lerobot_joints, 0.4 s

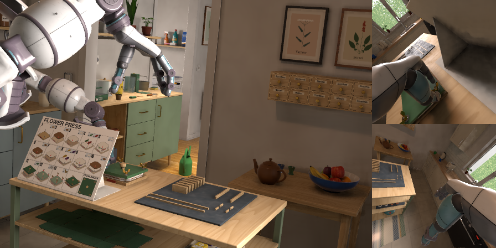R joints 96 105 -40 124 -79 88 -157, 393 -514 532, 1 -1 -100, 100 0 1, 119, tips 21 -14 152, 30 130 154, 6 130 155. L joints 110 88 -119 123 101 -39 -41, 461 353 71, 0 1 -100, -44 90 1, 16, tips 22 -33 153, 23 -84 154, 8 -54 93. Torso joints 532. Base. Camera 69 -1783 687, 34 92 -18, 94 -33 8
{"right_j1.pos": 95.9, "right_j2.pos": 105.1, "right_j3.pos": -39.9, "right_j4.pos": 124.2, "right_j5.pos": -78.8, "right_j6.pos": 87.8, "right_j7.pos": -156.5, "right_grip.pos": 100, "right_thumb_x.pos": 21.3, "right_thumb_y.pos": -13.6, "right_thumb_z.pos": 151.9, "right_index_x.pos": 29.9, "right_index_y.pos": 129.6, "right_index_z.pos": 153.6, "right_middle_x.pos": 5.8, "right_middle_y.pos": 130.3, "right_middle_z.pos": 154.5, "left_j1.pos": 110.1, "left_j2.pos": 88.2, "left_j3.pos": -119.1, "left_j4.pos": 123.5, "left_j5.pos": 101.0, "left_j6.pos": -39.0, "left_j7.pos": -41.2, "left_grip.pos": 14, "left_thumb_x.pos": 21.7, "left_thumb_y.pos": -32.8, "left_thumb_z.pos": 153.0, "left_index_x.pos": 22.8, "left_index_y.pos": -84.3, "left_index_z.pos": 154.4, "left_middle_x.pos": 8.4, "left_middle_y.pos": -54.2, "left_middle_z.pos": 93.0, "t1.pos": 532.1, "forward.pos": 0.0, "left.pos": 0.0, "turn_left.pos": 0.0}

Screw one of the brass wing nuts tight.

{"right_j1.pos": 95.9, "right_j2.pos": 105.1, "right_j3.pos": -39.9, "right_j4.pos": 124.2, "right_j5.pos": -78.8, "right_j6.pos": 87.8, "right_j7.pos": -156.5, "right_grip.pos": 100, "right_thumb_x.pos": 21.2, "right_thumb_y.pos": -13.5, "right_thumb_z.pos": 151.9, "right_index_x.pos": 30.0, "right_index_y.pos": 129.5, "right_index_z.pos": 153.6, "right_middle_x.pos": 5.7, "right_middle_y.pos": 130.2, "right_middle_z.pos": 154.5, "left_j1.pos": 110.1, "left_j2.pos": 88.3, "left_j3.pos": -119.1, "left_j4.pos": 123.5, "left_j5.pos": 101.0, "left_j6.pos": -39.0, "left_j7.pos": -41.2, "left_grip.pos": 8, "left_thumb_x.pos": 21.4, "left_thumb_y.pos": -37.8, "left_thumb_z.pos": 153.0, "left_index_x.pos": 23.4, "left_index_y.pos": -78.5, "left_index_z.pos": 154.5, "left_middle_x.pos": 9.0, "left_middle_y.pos": -54.3, "left_middle_z.pos": 92.7, "t1.pos": 532.1, "forward.pos": -0.1, "left.pos": 0.1, "turn_left.pos": 0.0}
